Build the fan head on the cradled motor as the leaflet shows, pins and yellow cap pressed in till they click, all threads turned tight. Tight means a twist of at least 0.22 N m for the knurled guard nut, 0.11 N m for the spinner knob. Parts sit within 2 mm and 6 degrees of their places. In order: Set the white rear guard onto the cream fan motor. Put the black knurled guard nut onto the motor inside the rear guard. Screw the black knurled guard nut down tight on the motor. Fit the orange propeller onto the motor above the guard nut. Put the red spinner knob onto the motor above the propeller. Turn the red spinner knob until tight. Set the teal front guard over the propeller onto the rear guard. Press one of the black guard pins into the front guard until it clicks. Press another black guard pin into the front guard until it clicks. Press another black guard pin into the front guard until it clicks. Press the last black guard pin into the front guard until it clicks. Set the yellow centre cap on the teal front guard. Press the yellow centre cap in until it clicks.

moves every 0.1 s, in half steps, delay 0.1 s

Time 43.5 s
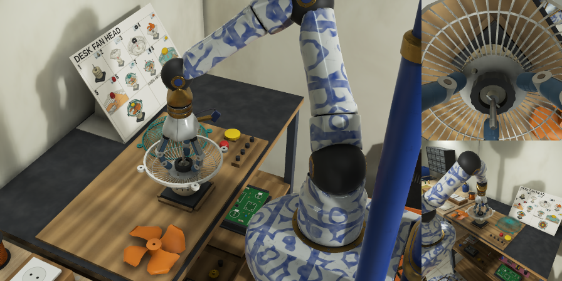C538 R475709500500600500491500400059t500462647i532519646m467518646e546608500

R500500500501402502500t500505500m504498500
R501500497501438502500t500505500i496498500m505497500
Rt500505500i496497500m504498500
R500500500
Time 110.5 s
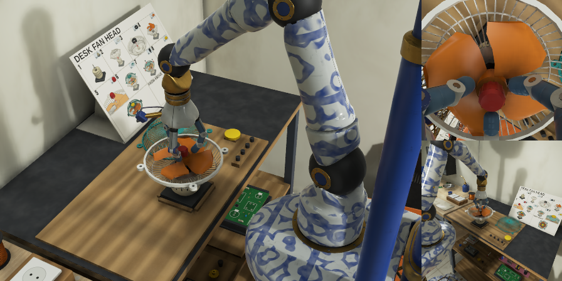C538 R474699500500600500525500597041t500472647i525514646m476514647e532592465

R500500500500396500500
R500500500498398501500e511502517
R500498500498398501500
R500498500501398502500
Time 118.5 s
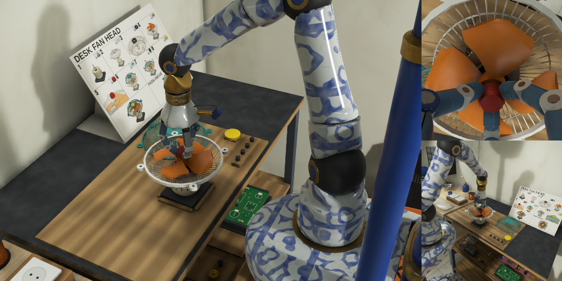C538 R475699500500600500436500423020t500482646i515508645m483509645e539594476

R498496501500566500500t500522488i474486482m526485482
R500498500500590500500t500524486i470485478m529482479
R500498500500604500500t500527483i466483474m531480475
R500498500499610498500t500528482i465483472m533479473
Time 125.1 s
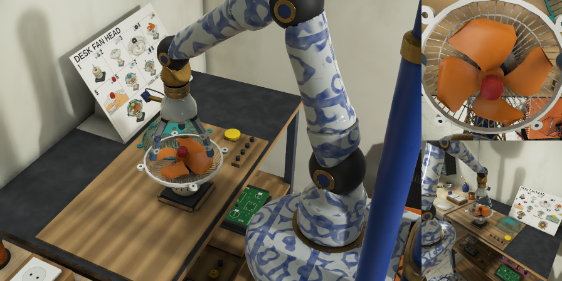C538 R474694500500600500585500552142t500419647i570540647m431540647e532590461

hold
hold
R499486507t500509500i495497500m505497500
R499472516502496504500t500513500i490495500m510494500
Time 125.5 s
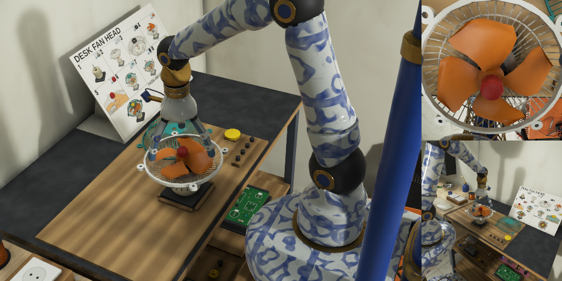C538 R474694500500600500585500552142t500418647i571541647m430541647e532590461

R499472530507488510500t500512500i490494500m510494500
R498480541514476515500t500508500i491495500m509495500
R498486550523462520500t500506500i491495500m509495500
R497488557533450522500t500505500i491495500m509495500
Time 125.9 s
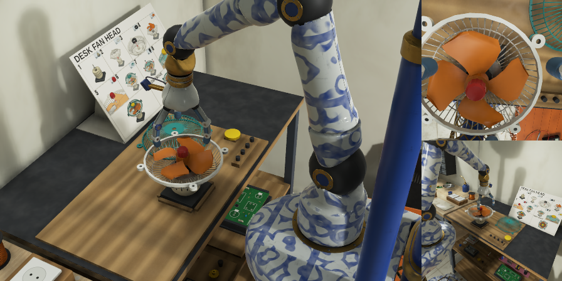C538 R474689507491599507578502563119t500433647i558534647m442534647e535589460

R499490561544434521500t500505500i491495500m509495500
R499492561550424515500t500506500i491494500m509494500
R498496559555418504500t500507500i491494500m509494500
R496500560557416494500t500508500i490494500m510494500
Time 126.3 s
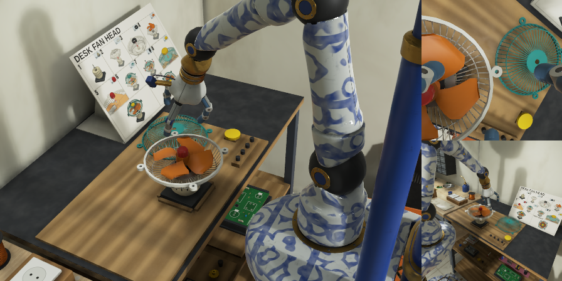C538 R473687520471592528539485591097t500440647i547527647m453527647e541588457

R494508561554414482500t500508500i490494497m510495497
R496516560548416472500t500508500i493496497
R494526556537416462500t500508500i496498497m504498497
R494536552525416452500t500509498i498499497m502499497
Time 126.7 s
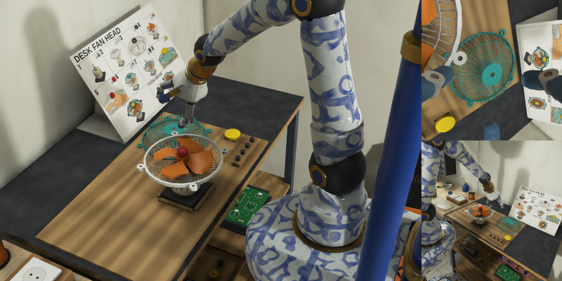C538 R472689533464585539475451584074t500450647i537521644m464521644e541588461

R494542547512414447500t500504499i496498499m504498499
R495546543500412446500t500512498i484491494m516491494
R493550539491412451500t500503497i500500499m500500499
R494554537485416456500t500508498i494497498m505497498
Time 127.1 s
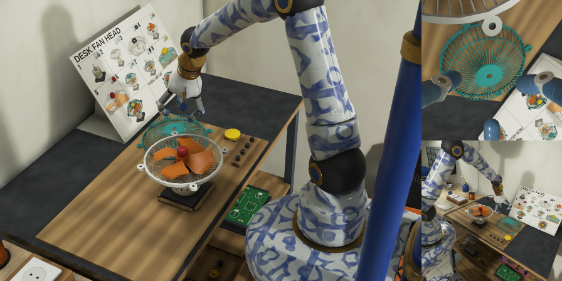C538 R471699543479595524415470544053t500460645i527516641m473516641e536596478

R495552534479428461500t500515495i488493495m512493495
R495550531475440468500t500499498i506503501m494503501
R495546525477454476500m491505502
R496540520480468483500
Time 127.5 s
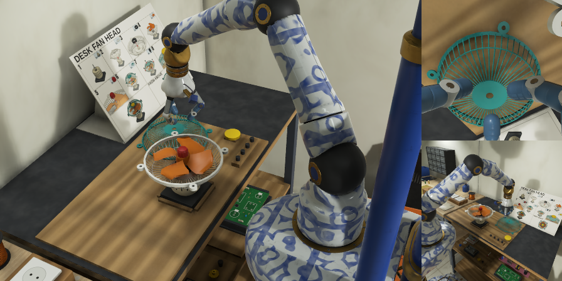C538 R471710549499600501400499499046t500467641i526515640m474515640e529612499

R497536513488482490500i505503501
R500532509496492496500
R500518504
R500506500
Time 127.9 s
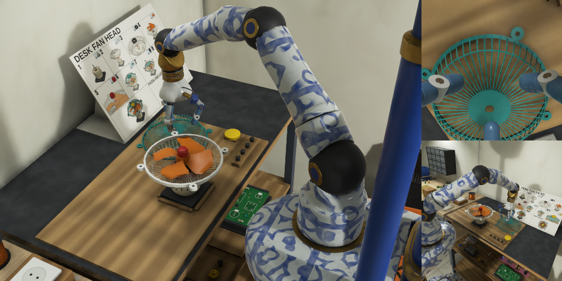C538 R470717552506600493401505486063t500461642i534519642m466520642e523624506

hold
hold
R503514501
R505528502501500497500
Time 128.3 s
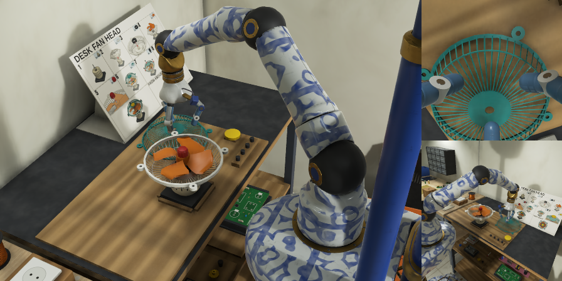C538 R470717552505600493401505487063t500461642i534519642m466520642e523624506

R505528502
R503520501
R502514499
R501508497
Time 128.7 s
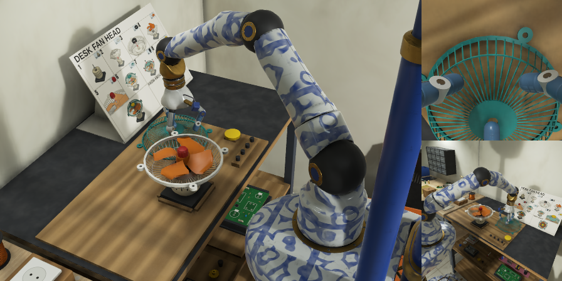C538 R471723552507600494401506487063t500461642i534519642m466520642e522627507

R501506497
R501504497t500501498i498499497m502499497
R502506499t500503499i496498499m504498499
R500506500t500506498i494497498m507496498
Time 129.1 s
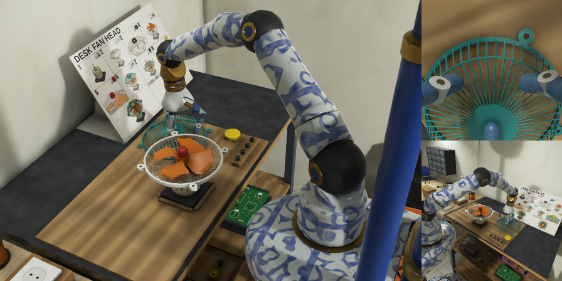C538 R471724551507600494401506487061t500461641i533519640m467519640e522627508

R499506503i495497499
R497508504
R497510504t500501499i498499499
R498512501500500500500t500501499m501499500
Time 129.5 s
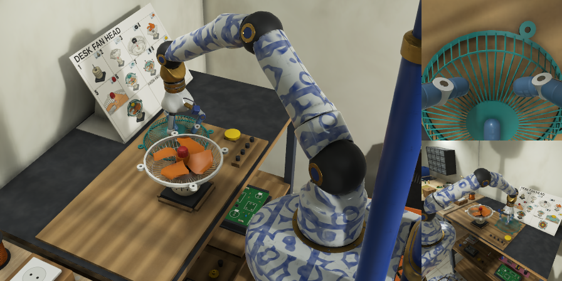C538 R471725552506600494401506487048t500467639i528516639m473516638e522628508

R498512501t500501499i499499499
R499512503t500501498i499499498m499500499
R497512504t500501498i498499498m500500499
R497510504t500502498i498500498m499500499
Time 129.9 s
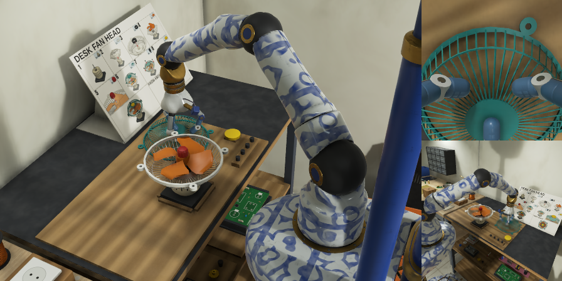C538 R471726553506600495401505487045t500468637i527515637m476514636e521628508

Rt500504495i496499494m501499496
Rt500505495i495498494m502499496
Rt500506495i494497494m504498496
Rt500507498i493496497m506497497
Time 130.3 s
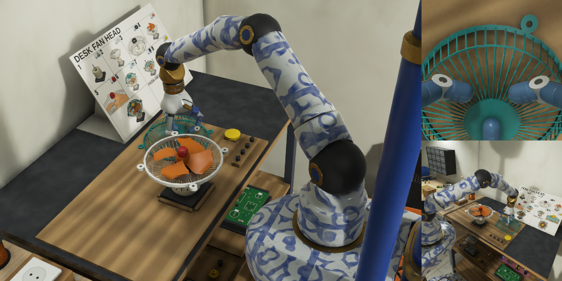C538 R470727553506600495401505486037t500472632i523513631m477513632e521629508

Rt500499501i502501502m499501500
Rt500497502
hold
R500500500500500500500m498501500
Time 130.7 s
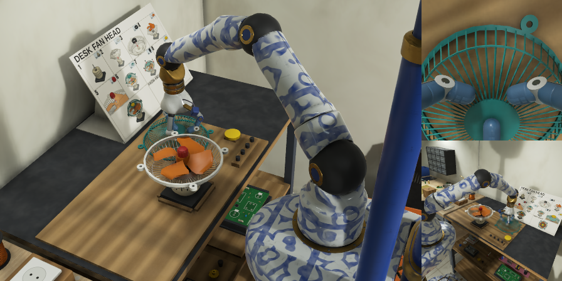C538 R470726553506600495401505487037t500473632i522513632m477513632e521629508

hold
hold
hold
hold
R500500500497500499500t500498500i502501500m498501500
